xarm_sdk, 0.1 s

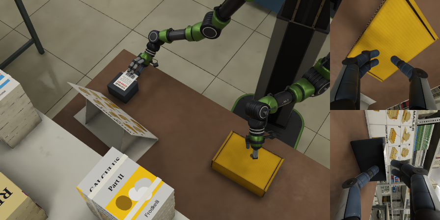R 361 -712 73, 98 -18 -3, 3 -1 100, 26, tips 0 -22 146, 12 21 147, -12 21 146. L 551 9 158, 0 0 -100, 87 50 1, 25, tips 0 21 145, 12 -21 147, -12 -21 146. Base. Camera 1368 53 1730, -45 -26 -85, -45 89 -3
right.set_servo_cartesian([361.2, -711.7, 72.9, 91.6, -0.2, 79.4])
right.set_gripper_position(177)
right.move_thumb(0.0, -22.3, 145.6)
right.move_index(11.5, 20.6, 146.9)
right.move_middle(-11.5, 21.3, 146.4)
left.set_servo_cartesian([551.1, 9.2, 157.9, 179.7, -0.2, 119.9])
left.set_gripper_position(170)
left.move_thumb(0.0, 21.5, 145.3)
left.move_index(11.5, -20.9, 146.7)
left.move_middle(-11.5, -20.8, 146.3)
base.move(0.0, 0.0, 0.0)

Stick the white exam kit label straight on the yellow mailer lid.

right.set_servo_cartesian([364.2, -711.9, 72.3, 91.8, -0.2, 79.3])
right.set_gripper_position(174)
right.move_index(11.5, 20.5, 146.9)
right.move_middle(-11.5, 21.4, 146.3)
left.set_servo_cartesian([550.8, 9.5, 158.1, 179.6, -0.1, 119.9])
left.set_gripper_position(172)
left.move_thumb(0.0, 21.7, 145.3)
left.move_index(11.5, -20.9, 146.0)
left.move_middle(-11.5, -21.0, 146.2)
base.move(0.1, 0.0, 0.0)
